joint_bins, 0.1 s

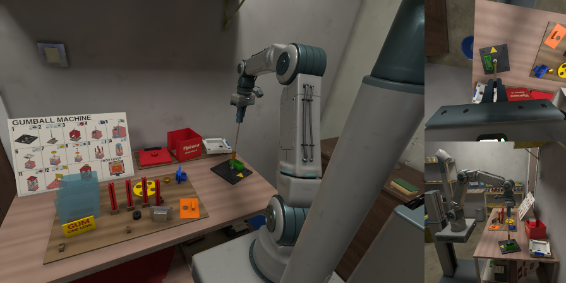R joints 24 22 10 84 -4 74 -28, 561 -158 288, 0 0 -100, -23 97 0, 6. Torso joints 482. Base. Camera -167 377 615, 78 -43 -45, -44 -89 9

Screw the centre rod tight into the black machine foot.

122 128 120 128 131 128 171 0 128 128 128 128
